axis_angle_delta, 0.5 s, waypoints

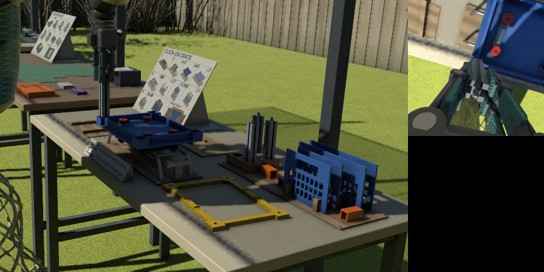R 473 108 252, 1 0 -100, 7 -100 0, 25. Base. Camera -112 -1554 562, 48 83 -27, 87 -49 5

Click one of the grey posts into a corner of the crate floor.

position: -0.1 0.0 -2.2; rotation: 0.86 0.45 -0.24 0.6; gripper: 0.0
base: 0.0 0.0 0.0
